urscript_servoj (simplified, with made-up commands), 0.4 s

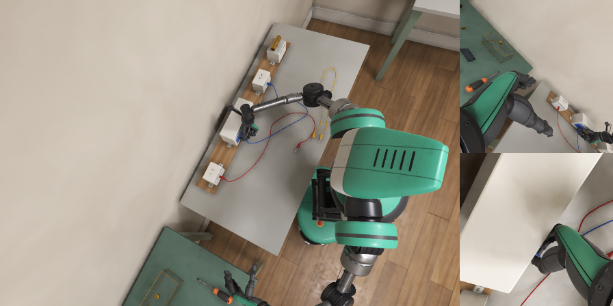R joints 44 49 -34 90 66 -93 142, 538 -270 59, 33 66 -67, -35 -58 -74, 6, tips 13 39 122, 24 61 125, 4 59 124, -10 43 56, -22 42 51. L joints 22 49 31 107 89 -86 61, 476 362 361, 21 -91 -35, -92 -31 25, 96, tips 15 12 123, 21 -106 124, 4 -106 125, -13 -107 122, -28 -104 102. Torso joints 253. Base. Camera 313 214 1402, 21 -28 -94, -98 -7 -20
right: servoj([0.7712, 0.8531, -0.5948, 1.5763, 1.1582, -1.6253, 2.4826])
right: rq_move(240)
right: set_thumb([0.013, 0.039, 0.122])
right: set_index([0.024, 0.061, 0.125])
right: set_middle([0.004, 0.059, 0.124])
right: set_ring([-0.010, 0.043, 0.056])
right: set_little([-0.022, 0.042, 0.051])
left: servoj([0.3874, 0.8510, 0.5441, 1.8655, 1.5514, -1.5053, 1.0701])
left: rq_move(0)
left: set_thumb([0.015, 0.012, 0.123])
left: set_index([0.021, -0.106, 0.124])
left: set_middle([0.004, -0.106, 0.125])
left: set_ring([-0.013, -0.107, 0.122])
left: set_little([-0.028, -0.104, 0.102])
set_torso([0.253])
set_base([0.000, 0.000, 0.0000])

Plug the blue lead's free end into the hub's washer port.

right: servoj([0.8088, 0.8240, -0.6040, 1.5083, 1.1419, -1.6222, 2.4474])
right: rq_move(255)
right: set_thumb([0.019, 0.066, 0.109])
right: set_index([0.021, 0.045, 0.119])
right: set_middle([0.005, 0.045, 0.118])
right: set_ring([-0.011, 0.042, 0.056])
left: servoj([0.3921, 0.8528, 0.5351, 1.8598, 1.5497, -1.5019, 1.0690])
set_base([0.000, 0.000, 0.0004])
